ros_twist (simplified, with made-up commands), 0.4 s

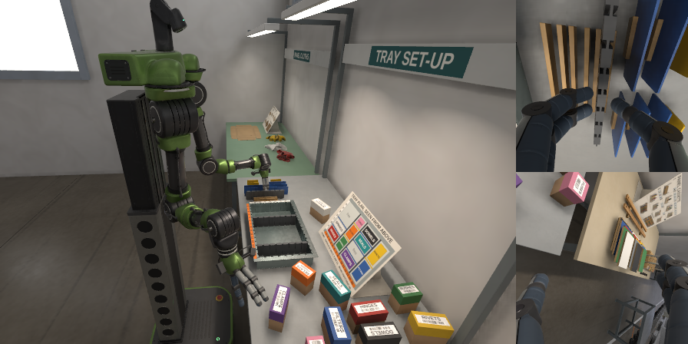R 299 -546 1135, 42 -65 -63, 35 -53 77, 126, tips 0 -75 146, 12 74 147, -12 74 147. L 477 419 951, 12 4 -99, -1 100 4, 21, tips 0 19 146, 12 -19 146, -12 -18 147. Base. Camera 257 -1029 1791, 10 89 -45, 99 -10 2

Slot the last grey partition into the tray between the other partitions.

right_twist: {linear: {x: 0.000, y: -0.001, z: 0.000}, angular: {x: 0.00, y: 0.00, z: 0.00}}
right_gripper: {position: 0.126}
right_thumb: {thumb_x: 0.000, thumb_y: 0.000, thumb_z: 0.000}
right_index: {index_x: 0.000, index_y: 0.000, index_z: 0.000}
right_middle: {middle_x: 0.000, middle_y: 0.000, middle_z: 0.000}
left_twist: {linear: {x: 0.003, y: 0.002, z: -0.060}, angular: {x: 0.00, y: 0.00, z: 0.00}}
left_gripper: {position: 0.021}
left_thumb: {thumb_x: 0.000, thumb_y: 0.000, thumb_z: 0.000}
left_index: {index_x: 0.000, index_y: 0.000, index_z: 0.000}
left_middle: {middle_x: 0.000, middle_y: 0.000, middle_z: 0.000}
cmd_vel: {linear: {x: 0.000, y: 0.000}, angular: {z: 0.000}}
